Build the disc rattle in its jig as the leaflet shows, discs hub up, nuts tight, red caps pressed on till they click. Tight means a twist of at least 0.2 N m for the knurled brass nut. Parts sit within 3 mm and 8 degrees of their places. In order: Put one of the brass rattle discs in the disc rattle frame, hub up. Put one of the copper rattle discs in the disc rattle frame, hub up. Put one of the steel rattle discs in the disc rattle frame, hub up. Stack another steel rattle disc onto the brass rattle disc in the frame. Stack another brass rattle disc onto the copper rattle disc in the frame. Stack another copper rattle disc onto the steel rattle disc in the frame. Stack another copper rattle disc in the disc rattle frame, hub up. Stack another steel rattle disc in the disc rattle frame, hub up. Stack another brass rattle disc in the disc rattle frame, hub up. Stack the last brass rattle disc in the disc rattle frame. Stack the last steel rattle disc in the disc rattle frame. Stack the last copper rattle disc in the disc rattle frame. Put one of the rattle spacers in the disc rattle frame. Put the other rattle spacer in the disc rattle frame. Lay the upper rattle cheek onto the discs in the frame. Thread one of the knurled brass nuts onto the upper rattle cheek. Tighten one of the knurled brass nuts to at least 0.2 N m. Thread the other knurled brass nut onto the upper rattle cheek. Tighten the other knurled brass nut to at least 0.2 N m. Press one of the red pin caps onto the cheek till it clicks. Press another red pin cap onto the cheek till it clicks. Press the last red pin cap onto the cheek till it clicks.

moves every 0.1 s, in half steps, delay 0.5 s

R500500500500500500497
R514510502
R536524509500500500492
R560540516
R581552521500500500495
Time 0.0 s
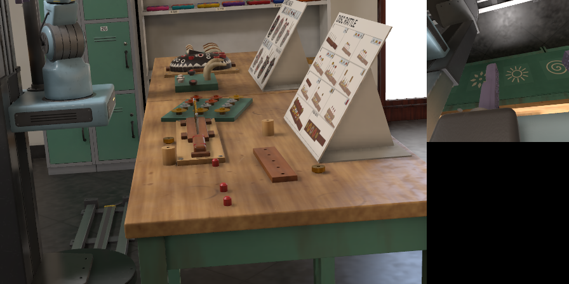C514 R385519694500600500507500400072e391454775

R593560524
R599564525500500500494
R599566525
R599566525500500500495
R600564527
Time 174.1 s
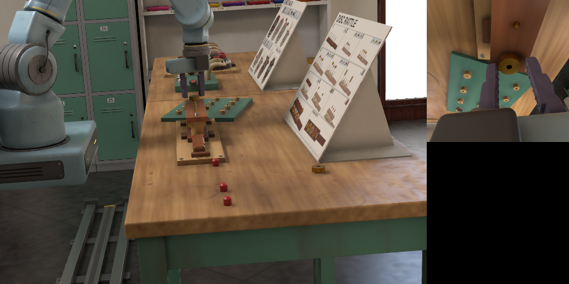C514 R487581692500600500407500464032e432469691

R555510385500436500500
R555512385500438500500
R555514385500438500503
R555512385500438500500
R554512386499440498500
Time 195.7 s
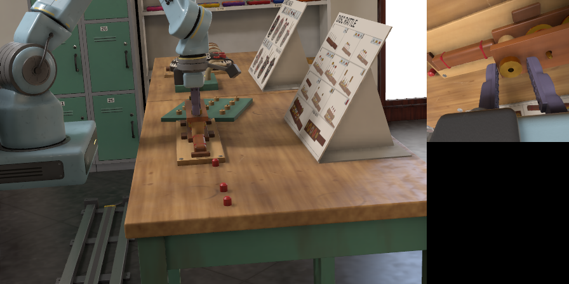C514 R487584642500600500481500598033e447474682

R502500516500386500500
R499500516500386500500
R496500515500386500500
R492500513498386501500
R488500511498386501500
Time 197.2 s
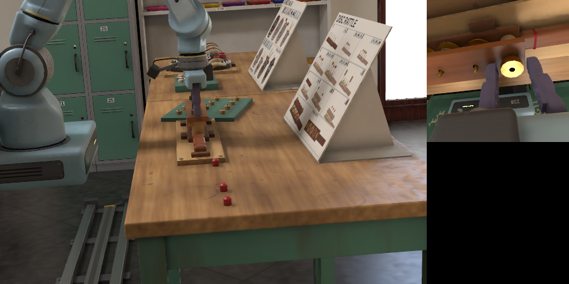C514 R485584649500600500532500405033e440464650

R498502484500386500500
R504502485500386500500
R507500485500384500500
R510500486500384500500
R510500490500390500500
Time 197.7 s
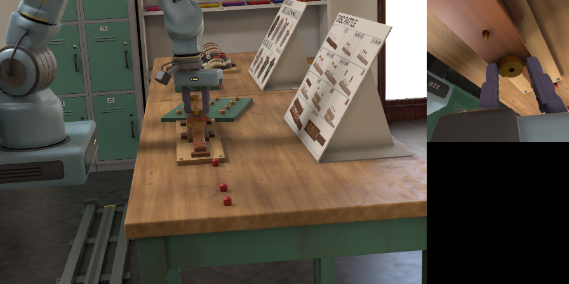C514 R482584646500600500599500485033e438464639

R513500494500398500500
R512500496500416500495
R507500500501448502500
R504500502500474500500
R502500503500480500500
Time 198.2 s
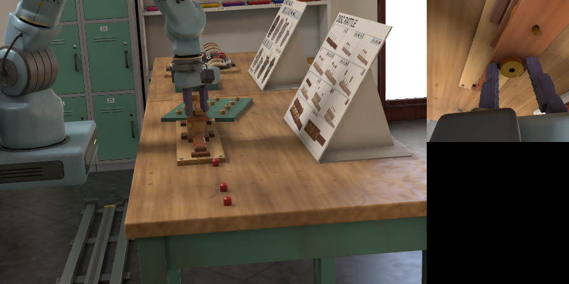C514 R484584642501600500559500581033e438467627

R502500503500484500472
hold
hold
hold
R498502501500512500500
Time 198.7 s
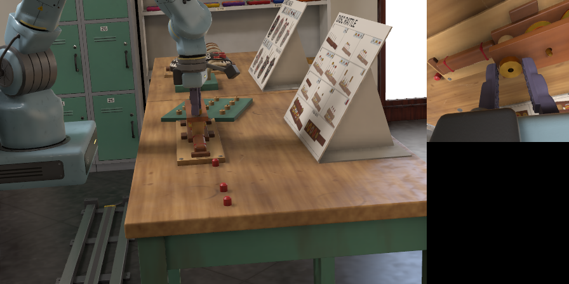C514 R486584642501600500507500600028e439469622

R496502501500538500500
R492502503500568500500
R491502504500594500500
R490502507500610500500
R491502509500616500500
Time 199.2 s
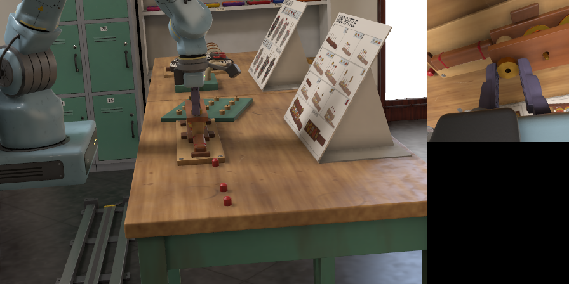C514 R486584643500600500503500600023e439469622

R493502510500616500500
R494502512500616500500
R496502512500618500500
R499502513500616500500
R502502513500616500500
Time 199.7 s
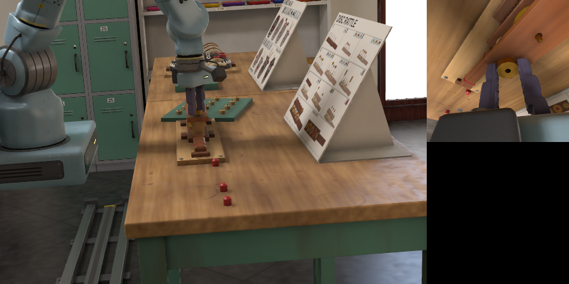C514 R484584644500600500572500569023e439466631

R504502512500616500500
R505502511500616500500
R509502509500616500500
R510502507501616502500
R511502505500616500500e510506545
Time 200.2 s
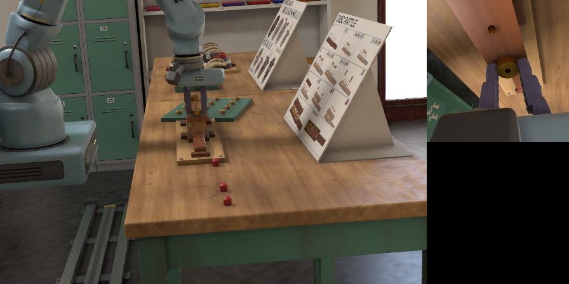C514 R484584647501600500594499467023e439464642

R511502502500616500500
R512502499500616500500
R510502497500616500500
R511502495500616500500
R510502493500616500500
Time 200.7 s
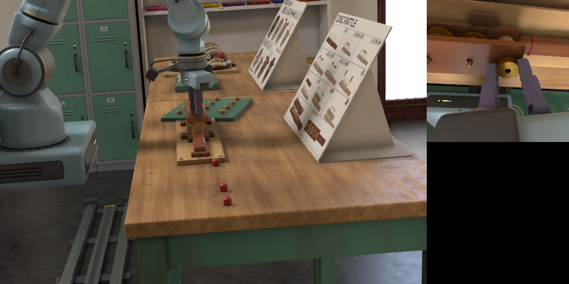C514 R486584648500600500514500401023e441465652

R507502493500616500500
R503502490500616500500
R500502490500616500500
R499502491500616500500
R496502491499616498500
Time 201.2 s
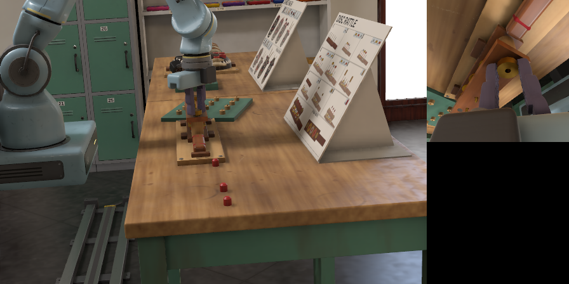C514 R489584647500600500419500442023e443467662

R494502492499616498500
R493502493500616500500
R491504494502616499500
R489504498499616498500
R490504500500616500500
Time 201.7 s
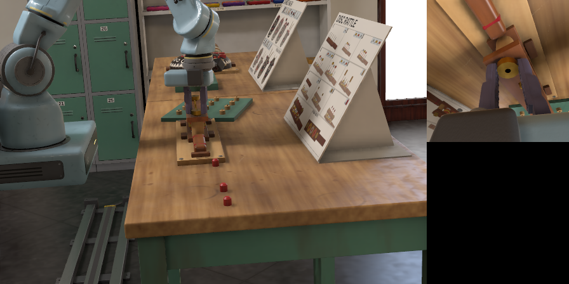C514 R489584644500600500406500535023e445470671

R490504503500618500500
R491504504500610500500
R492504506500592500500
R495502503500564500500
R497502502500532500500
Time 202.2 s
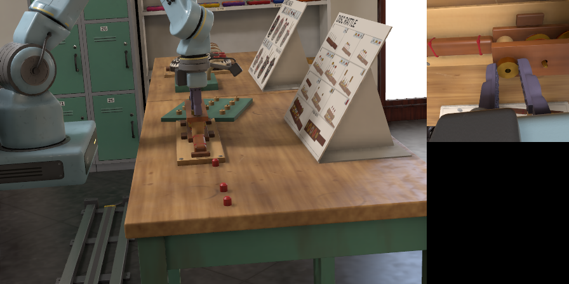C514 R486584643500600500499500600023e447477687

R500502500500510500500
hold
hold
R500502500500500500510
hold
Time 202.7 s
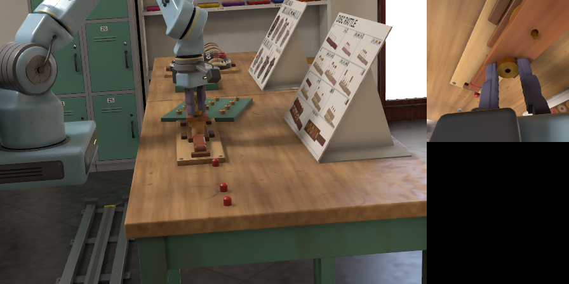C514 R484584644500600500572500569023e449484698

hold
hold
R500502500500492500500
R499500496500478500500
R500500493500458500500
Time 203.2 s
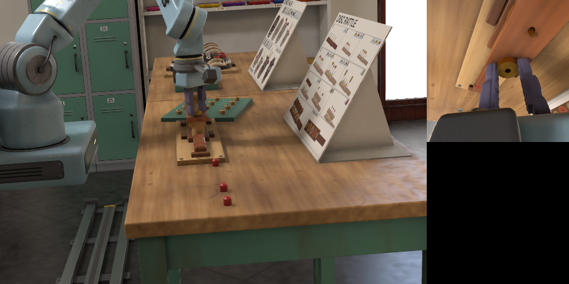C514 R484584644500600500574500568030e449485699

R506500491500434500500
R510500493500412500500
R514498495500396500500
R513498498500388500500
R516500501500384500500
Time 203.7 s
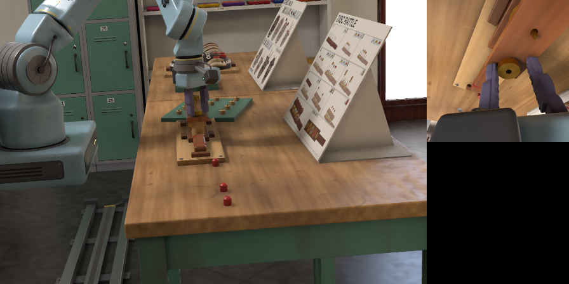C514 R484585643500600500568500573033e449484697

R515500504500384500500
R513500508500382500500
R511498512500384500500
R509498513500386500500
R506500515500386500500
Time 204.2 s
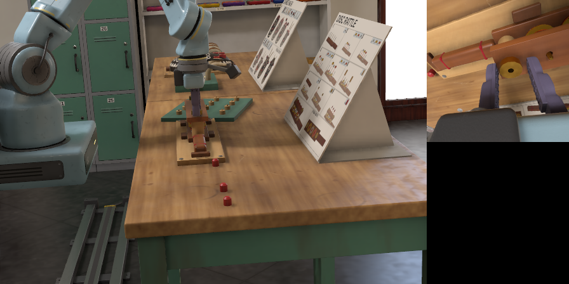C514 R487584642500600500492500600033e448476684

R502500516500384500500
R499500516500384500500
R495500513498386501500
R492500513498386501500
R489500513500384500500
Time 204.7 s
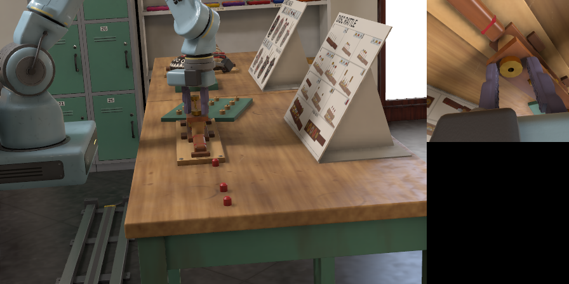C514 R490584644500600500407500538033e446470671

R487500509500384500500
R485500506500384500500
R485500503500384500500
R484500499500386500500
R485500496500384500500
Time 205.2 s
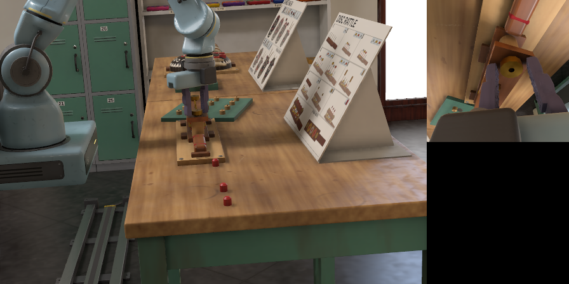C514 R489584649500600500431500427033e443466659

R484500492500384500500
R487500489500386500500
R491500487500384500500
R494500485500384500500
R497500485500384500500
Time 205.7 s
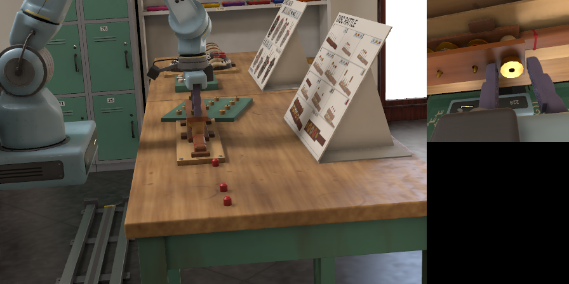C514 R485584650500600500533500406033e440464649

R500500486500386500500
R501500484500386500500
R506500484500388500500
R509500489500396500500
R510500493500416500495
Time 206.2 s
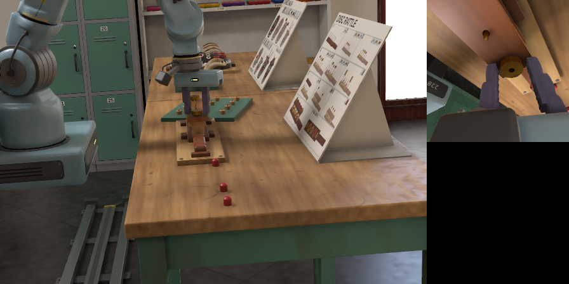C514 R483584647500600500597500476033e439464641

R508500497500448500500
R504500499501472502500
R504500502501480502500
R504502502500486500472
hold
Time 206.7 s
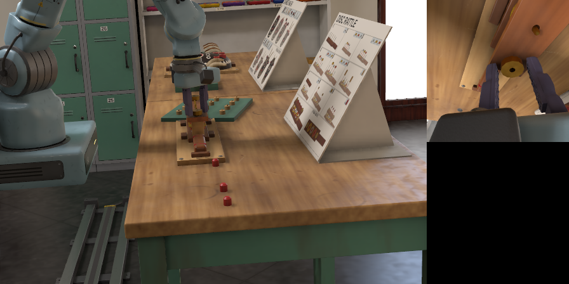C514 R484584643501600500563500577033e439467628

R498500501500498500500
hold
hold
R500500500
hold
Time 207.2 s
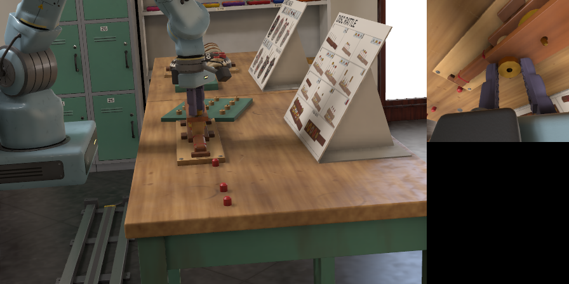C514 R485584643500600500543500590026e439467626

hold
R497500502500530500500
R493500505500562500500
R493502507500590500500
R494502509500606500500
R496502512500616500500
R498502514500618500500
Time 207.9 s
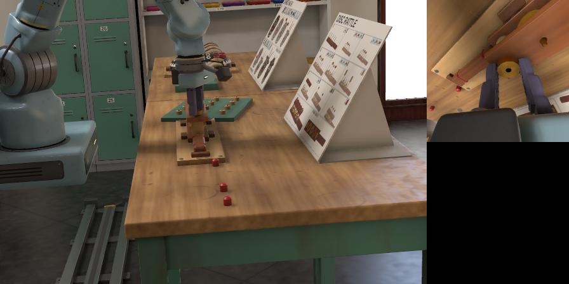C514 R485584643500600500542500591025e439467626

R502502513500616500500
R504502512500616500500
R506502513500618500500
R508502511500618500500
R511502509500618500500
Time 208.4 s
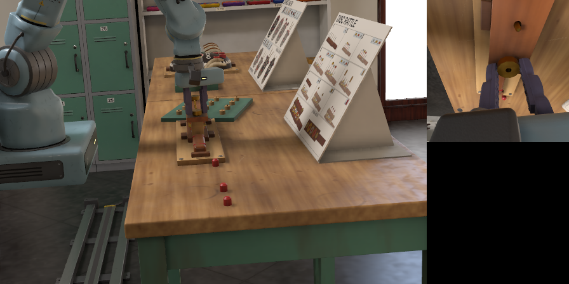C514 R483584645500600500598500518025e439465637

R512502506500618500500
R512502504500616500500
R513502501500618500500e510506545
R513502498500618500500
R512502496500616500500
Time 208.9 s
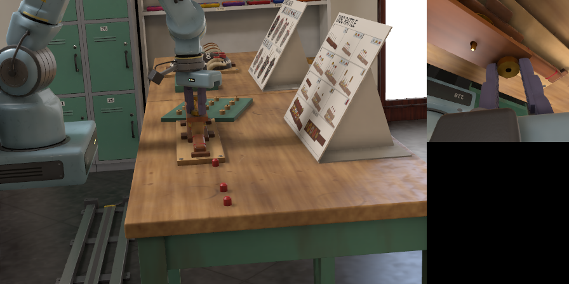C514 R484584648500600500561500421025e440464647

R511502495500606500500
R508502494500596500500
R507502493500580500500
R505502494500566500500
R504502495500562500500
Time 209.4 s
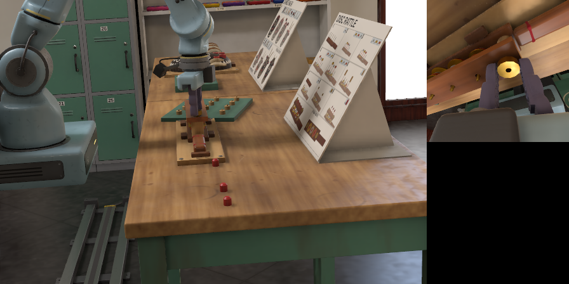C514 R487584649500600500467500406025e442466656

R504502495500560500500
R503502493500560500500
R501502494500560500500
R500500500500494500500
hold
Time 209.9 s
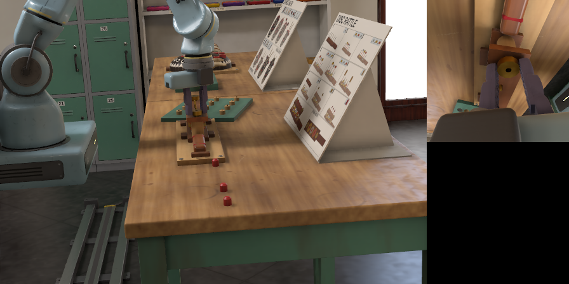C514 R489584647500600500406500467025e444468665

hold
hold
hold
R502500499500516500500
R500500497500532500500
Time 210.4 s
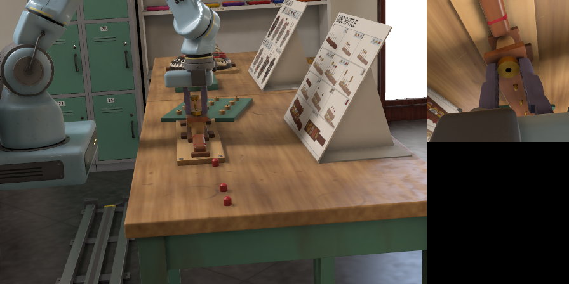C514 R489584646500600500400500493024e445468666

R500500497500540500500
R499500496500538500500
R500500497500522500500
hold
hold
